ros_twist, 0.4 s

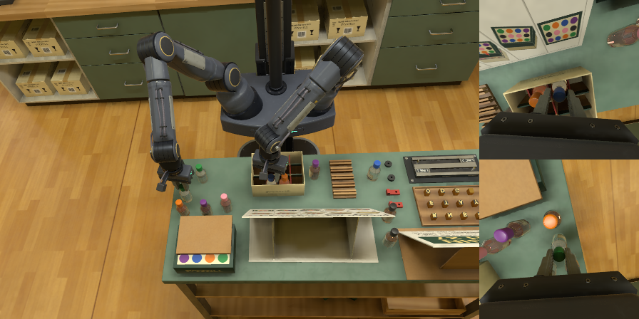R 457 -346 94, 0 0 -100, -20 -98 0, 22. L 430 -30 99, 0 0 -100, -33 -94 0, 33. Base. Camera 1120 -7 1255, -55 -10 -83, -2 99 -10

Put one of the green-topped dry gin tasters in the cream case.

right_twist: {linear: {x: 0.000, y: 0.011, z: 0.042}, angular: {x: 0.00, y: 0.00, z: 0.01}}
right_gripper: {position: 0.000}
left_twist: {linear: {x: 0.002, y: 0.005, z: 0.040}, angular: {x: 0.00, y: 0.00, z: 0.00}}
left_gripper: {position: 0.040}
cmd_vel: {linear: {x: 0.000, y: 0.000}, angular: {z: 0.000}}
